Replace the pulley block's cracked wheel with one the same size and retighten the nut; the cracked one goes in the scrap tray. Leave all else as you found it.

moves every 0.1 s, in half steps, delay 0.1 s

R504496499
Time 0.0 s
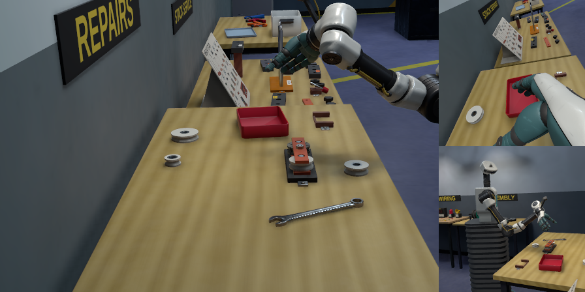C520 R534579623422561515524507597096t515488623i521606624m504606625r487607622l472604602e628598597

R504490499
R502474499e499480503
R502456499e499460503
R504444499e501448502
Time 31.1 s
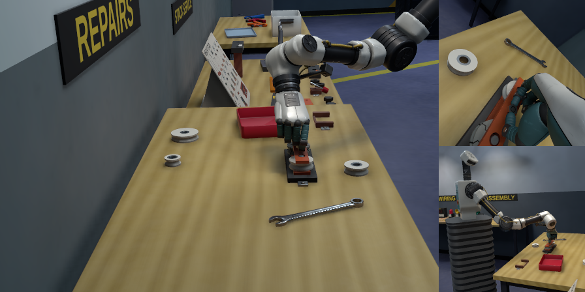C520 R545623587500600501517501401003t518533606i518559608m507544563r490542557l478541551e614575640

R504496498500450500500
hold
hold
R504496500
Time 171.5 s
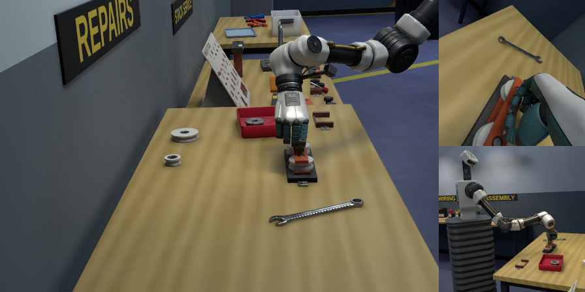C520 R546623587500600500499500400007t517529606i518559608m506544574r490540566l479539560e616576643

Rt501513494i502488492m500500497l501500497
R502498500500502500500t502519490i504481488m500500497r500500497
R502498500500508500500t502519489i504480487m500500497r500500497l501501497
R502498500500518500500t503521488i505478486m500500497
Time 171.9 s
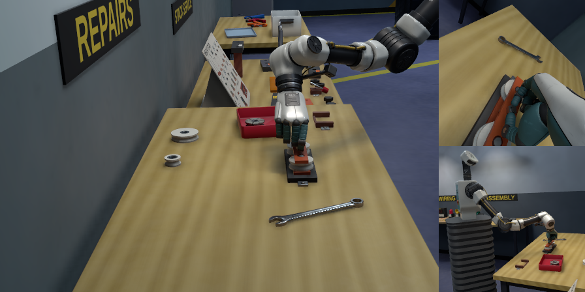C520 R546623587500600500498500400004t518533606i518560608m507544570r490540563l479539556e616577643

R502498502500540500500i505478485m500500497r500500497l500500498
R502500502502572500500m500500497r500500497l500500498
R504500502502596500500t502522487m500500497l500500498
R504500502500606502500
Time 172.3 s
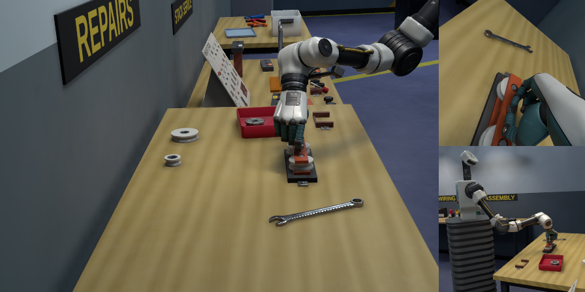C520 R545623587501600501471501404004t518533606i518559608m507544567r490540560l479540554e621580646

R504500502500608502500m500500497r500501498l500501498
R504500502500610502500
R504500502500610502500
R504500502500584502500m500501499r499501499l500501499
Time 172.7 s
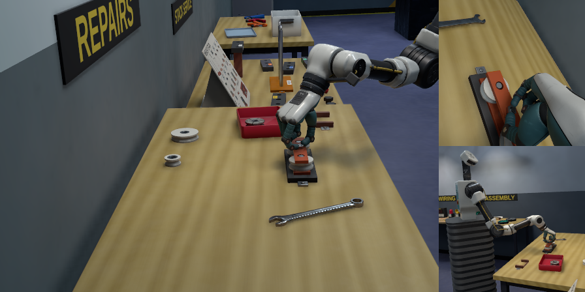C520 R546623587501600500414501450004t518533606i518560608m507544564r491541557l479541552e634588640

R504500502502552500500
R502500502502534500500
R502500502500528500500r500502499
R504500502500526500500
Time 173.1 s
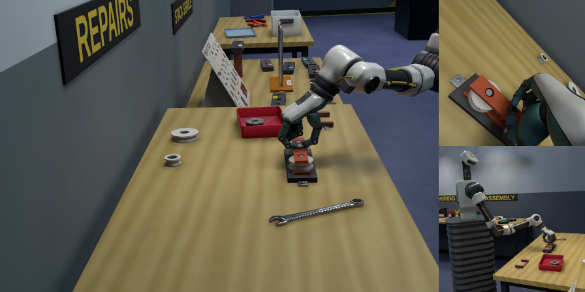C520 R546623587500600500400500492004t516533607i518559608m507545563r490541556l478541551e638589630

R504500502500526500500
R504500502502528500500
R504500504502528500500
R504500504500528500500
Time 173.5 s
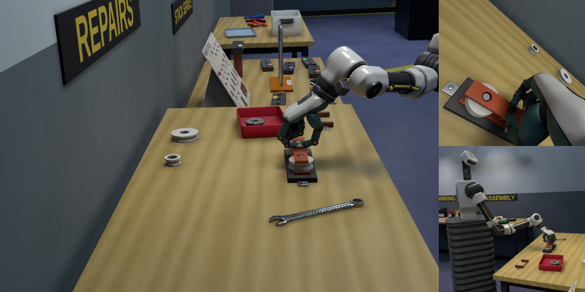C520 R546623587500600500401500510004t515533607i518560609m507545562r490543556l478542551e639589626

R504500504500528500500
R504500502500528498500
R504500502502528498500
R504500502500528500500
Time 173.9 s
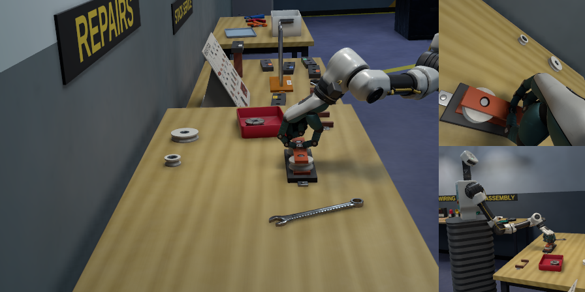C520 R546623587500600500404500529004t515533607i518560609m507545562r490543556l478542551e638587622

R506500505500528500500
R506500505500528500500
R506500505502528500500t508522485
R506500505502522500500
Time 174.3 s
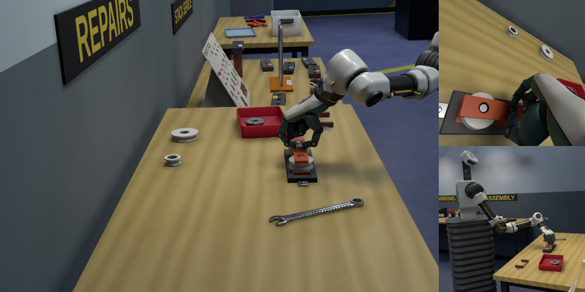C520 R546623587500600500411500546004t513533607i519560609m507545562r490543556l478542551e637586618

R506500505500516498500
R506500505500512498500
R506500505500512500500
R506500505502512500500
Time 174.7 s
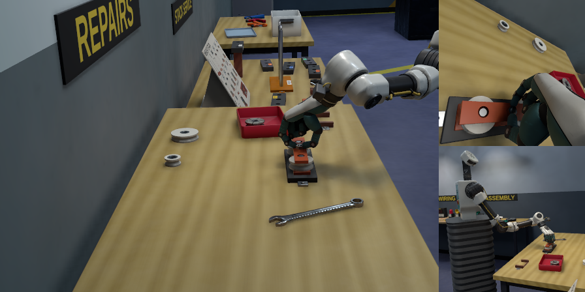C520 R546623587500600500416500555004t513533607i519560609m507545562r490543556l478542551e636584616

R506500505502512500500
R506500505500512500500
R506500505500512498500
R506500505500512498500
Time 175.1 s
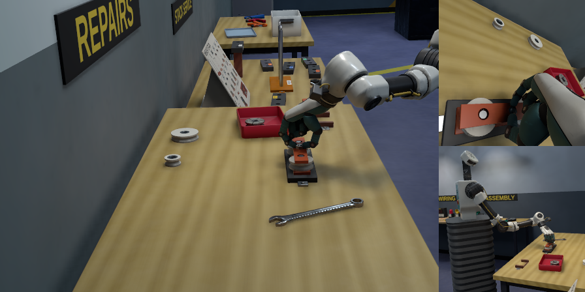C520 R546623587499600500420499560004t513533607i519560609m507545562r490543556l478542551e635584614

R506500505500512500500
R506500505500512500500
R506500505502512500500
R506500505502512498500t510522485
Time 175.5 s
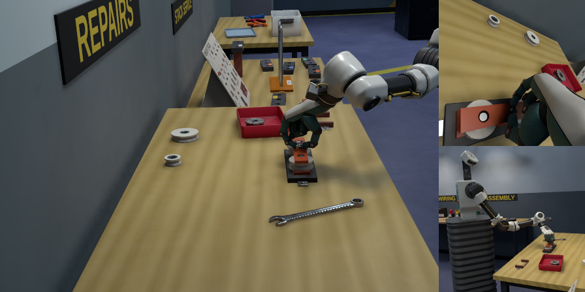C520 R546623587500600500424500565004t513533607i519560609m507545562r490543556l478542551e634583613

R506500505500512498500
R506500505500512500500
R508500505500512500500
R508500505502512500500t511523484
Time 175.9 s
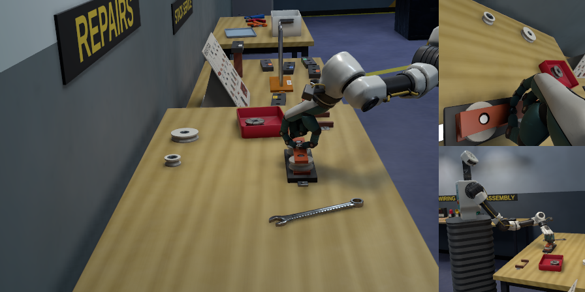C520 R546623587500600500428500570004t512533607i519560609m507545562r490543556l478542551e633582612

R508500505502514498500
R508500505500518498500
R508500505500526500500
R508500505500530500500
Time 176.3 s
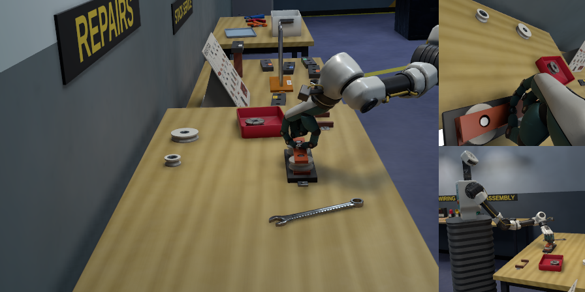C520 R546623587500600500434500575004t512533607i519560609m507545562r490543556l478542551e632580610

R508502505502530500500t512523484
R508502505502524498500
R506500503500516500500
R500500500500512500500i505479486
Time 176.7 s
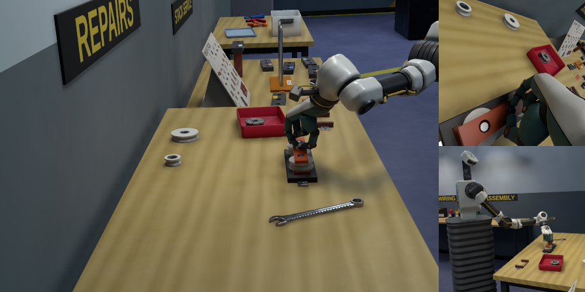C520 R547623588500600501448499585005t516532607i518560609m507545562r490543556l478542551e629577608

R494500497500510500500
R492500495500510500500
R494500497498512500500
R494500497498516502500
